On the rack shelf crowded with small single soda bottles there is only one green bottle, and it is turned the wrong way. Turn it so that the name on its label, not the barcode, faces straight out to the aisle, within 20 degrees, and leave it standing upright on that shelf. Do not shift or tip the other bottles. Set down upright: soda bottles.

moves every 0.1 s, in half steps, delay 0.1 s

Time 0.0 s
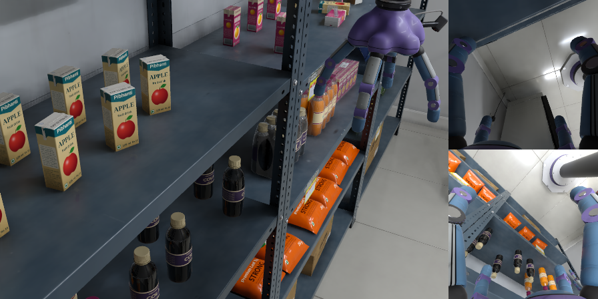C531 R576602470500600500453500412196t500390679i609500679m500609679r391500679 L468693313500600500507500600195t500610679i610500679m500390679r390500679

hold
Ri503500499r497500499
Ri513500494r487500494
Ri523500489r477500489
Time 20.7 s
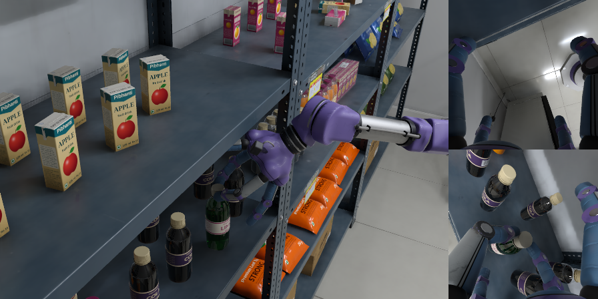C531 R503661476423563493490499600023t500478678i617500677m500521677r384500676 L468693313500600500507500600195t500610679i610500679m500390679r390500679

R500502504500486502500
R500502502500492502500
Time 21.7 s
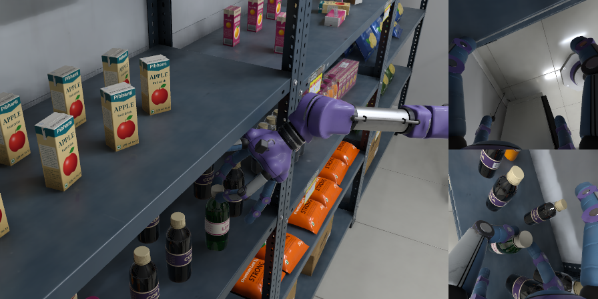C531 R503661477424563484479500598026t500476679i617500677m500522678r384500676 L468693313500600500507500600195t500610679i610500679m500390679r390500679

Rt500489500i517500490m500510501r484500492
Rt500493500i519500489r478500487
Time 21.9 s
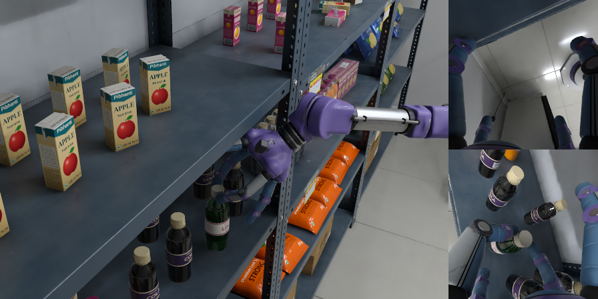C531 R503661477424563484479499598033t500473678i618500676m500526677r383500676 L468693313500600500507500600195t500610679i610500679m500390679r390500679

Rt500498500i518500488r481500488
R500498500i514500490m500502501r486500490
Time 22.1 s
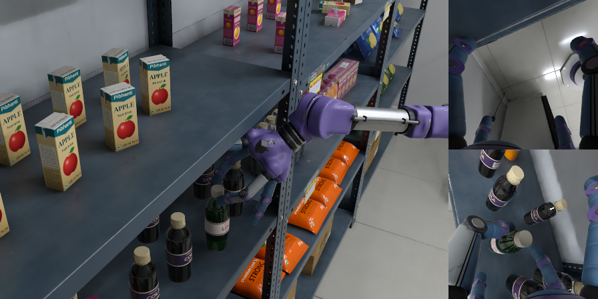C531 R503661477424563484479499598047t500466678i631500669m500532678r370500669 L468693313500600500507500600195t500610679i610500679m500390679r390500679

R502492500498500500500i509500492r492500493
R504486498498498500500r496500496
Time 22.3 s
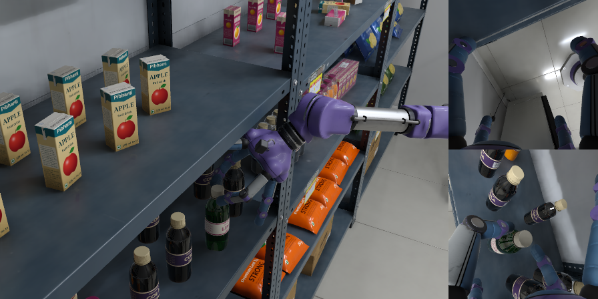C531 R503661477424563484479499598047t500466679i640500663m500533678r358500662 L468693313500600500507500600195t500610679i610500679m500390679r390500679

R506482496500496500500i503500497r498500498
R506480494500494500500r497500497
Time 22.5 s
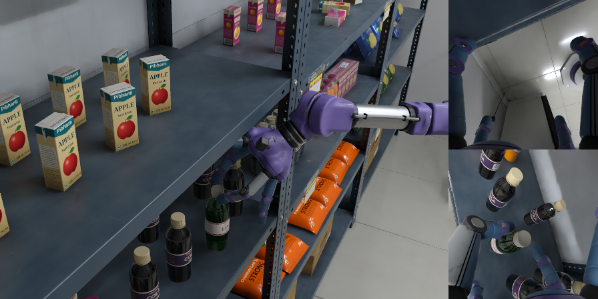C531 R503660477424562483478500598048t500466679i644500659m500533679r358500661 L468693313500600500507500600195t500610679i610500679m500390679r390500679

R507480490500492500500r497500497
R509482485500488500500r495500496
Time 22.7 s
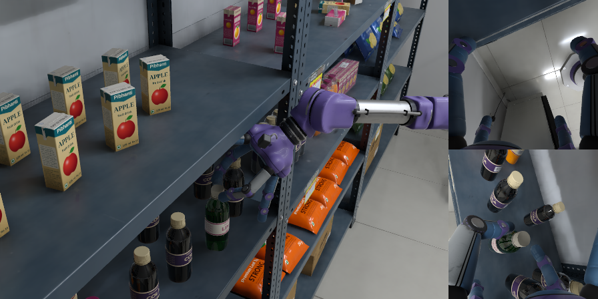C531 R504658476424562482477500597048t500466679i646500658m500533679r358500661 L468693313500600500507500600195t500610679i610500679m500390679r390500679

R510484477500486500500r497500497
R511490467498484500500
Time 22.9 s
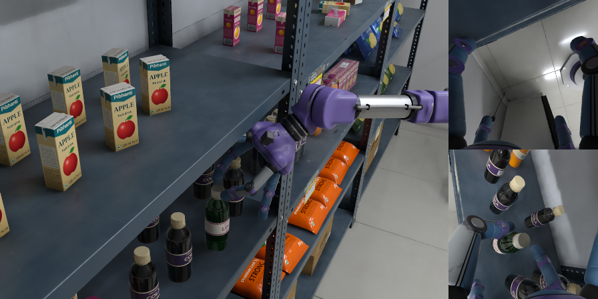C531 R505656475425563479473500596048t500466679i646500657m500533679r359500662 L468693313500600500507500600195t500610679i610500679m500390679r390500679

R511498457500480500500r495500496
R516506441500474500500r497500497
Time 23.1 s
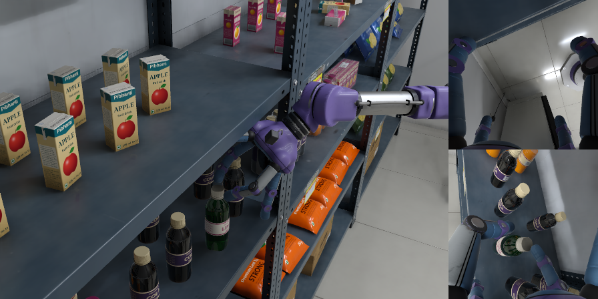C531 R506655471426562474468500595048t500466679i646500657m500533679r359500662 L468693313500600500507500600195t500610679i610500679m500390679r390500679

R520510427500470500500
R522512417500466500500t500491500m500510500r495500496
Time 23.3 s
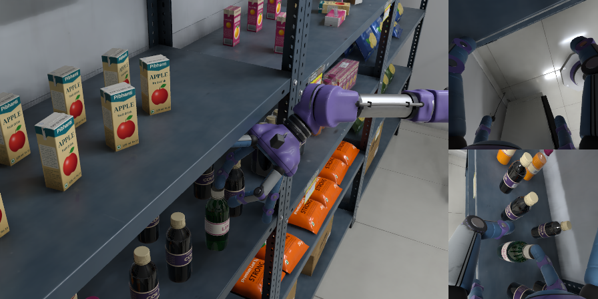C531 R508655465429563468459500591048t500466679i646500657m500533679r358500661 L468693313500600500507500600195t500610679i610500679m500390679r390500679

R522512415500464500500r497500497
R520510425500468498500
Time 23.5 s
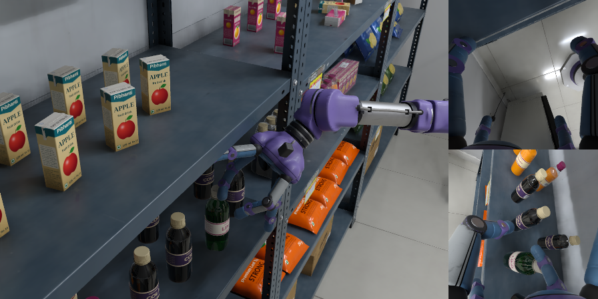C531 R510657456433562460449500586052t500464679i646500657m500535679r360500663 L468693313500600500507500600195t500610679i610500679m500390679r390500679

R515510441498474498500r495500496
R509506463498484498500r495500496
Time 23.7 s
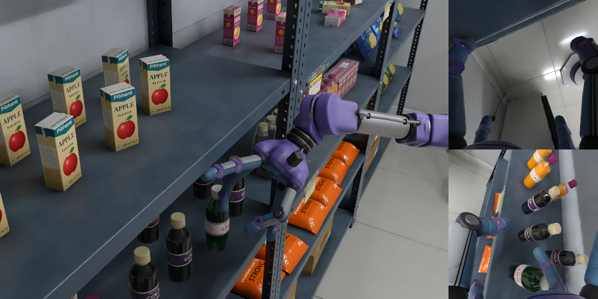C531 R513658448438563453439500579065t500457679i646500657m500542679r360500663 L468693313500600500507500600195t500610679i610500679m500390679r390500679

hold
R500500496500498500500r496500496
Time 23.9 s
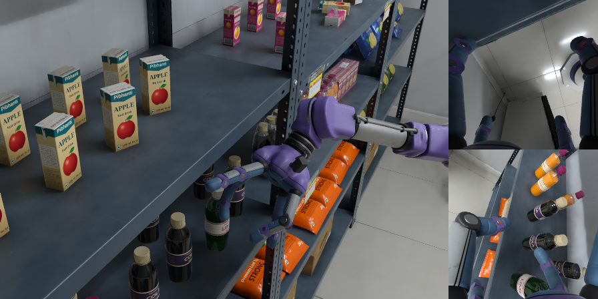C531 R514659443442563448434500575067t500457679i646500657m500543679r358500661 L468693313500600500507500600195t500610679i610500679m500390679r390500679

R500500500r498500498
hold
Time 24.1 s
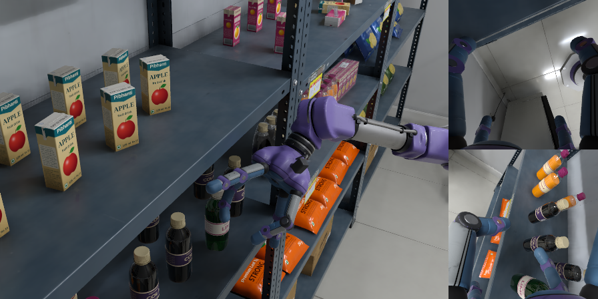C531 R514659443442563448433500574067t500457679i646500657m500543679r355500659 L468693313500600500507500600195t500610679i610500679m500390679r390500679

hold
hold
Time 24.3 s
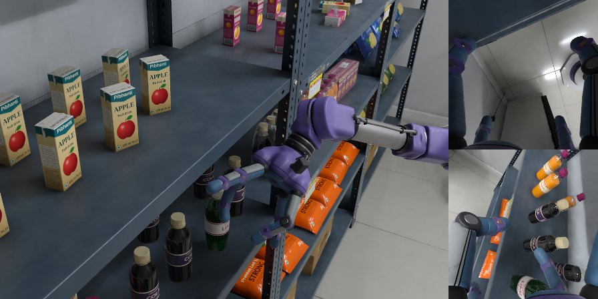C531 R514659443442563448433500574067t500457679i646500657m500543679r354500658 L468693313500600500507500600195t500610679i610500679m500390679r390500679

hold
hold
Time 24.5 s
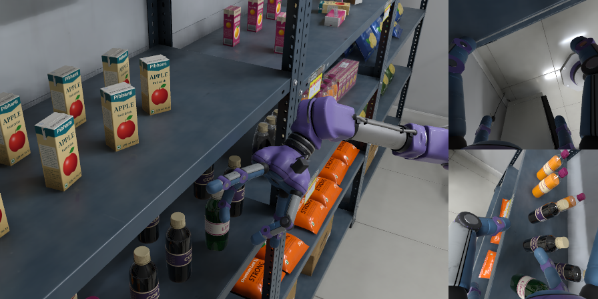C531 R514659443442563448433500574067t500457679i646500657m500543679r354500658 L468693313500600500507500600195t500610679i610500679m500390679r390500679

hold
hold
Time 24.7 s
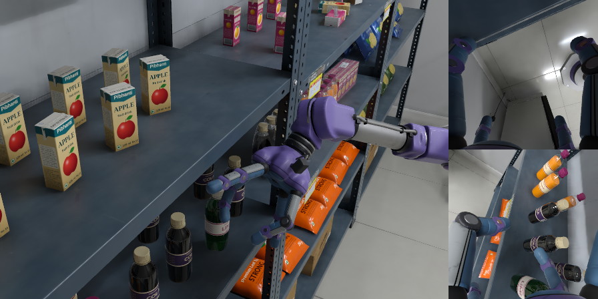C531 R514659443442563448433500574067t500457679i646500657m500543679r354500658 L468693313500600500507500600195t500610679i610500679m500390679r390500679

hold
hold
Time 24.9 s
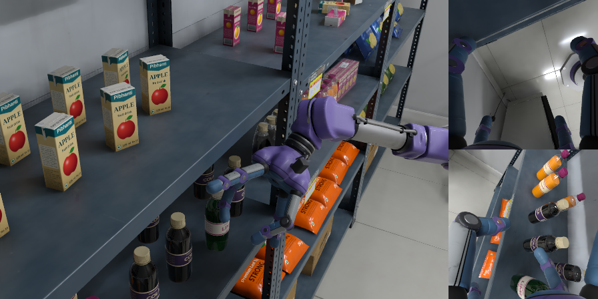C531 R514659443442563448433500574067t500457679i646500657m500543679r354500658 L468693313500600500507500600195t500610679i610500679m500390679r390500679

hold
hold
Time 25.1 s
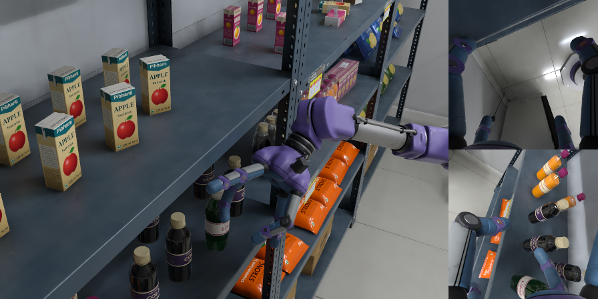C531 R514659443442563448433500574067t500457679i646500657m500543679r354500658 L468693313500600500507500600195t500610679i610500679m500390679r390500679

done
